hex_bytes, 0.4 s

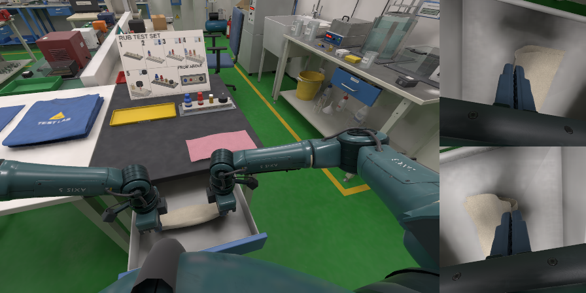R 9 553 278, 1 100 -9, 25 -9 -96, 2. L -186 552 229, 3 100 -8, -24 8 97, 2. Base. Camera 1281, 0 69 72, 100 0 0

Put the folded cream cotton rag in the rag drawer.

80594EA527EC7FC801FFF8056ABA4F80F8067FEFFF800800800
